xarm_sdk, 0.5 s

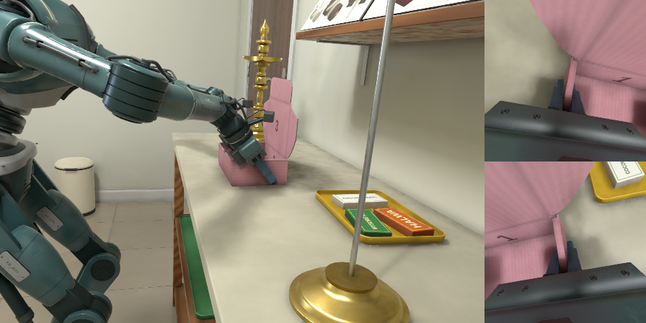R 600 -156 824, 63 1 -78, 1 -100 0, 9. L 603 44 826, 64 2 -77, 2 -100 -1, 9. Base. Camera 338 -1023 1096, 21 94 -25, 98 -20 6
right.set_servo_cartesian([600.2, -155.9, 823.6, -180.0, -38.9, 0.8])
right.set_gripper_position(68)
left.set_servo_cartesian([602.9, 44.2, 826.2, -179.3, -39.5, 0.6])
left.set_gripper_position(73)
base.move(0.0, 0.0, 0.0)

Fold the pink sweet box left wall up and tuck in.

right.set_servo_cartesian([601.0, -156.5, 822.6, -180.0, -38.9, 0.8])
right.set_gripper_position(0)
left.set_servo_cartesian([603.7, 44.1, 825.4, -179.1, -40.0, 0.9])
left.set_gripper_position(64)
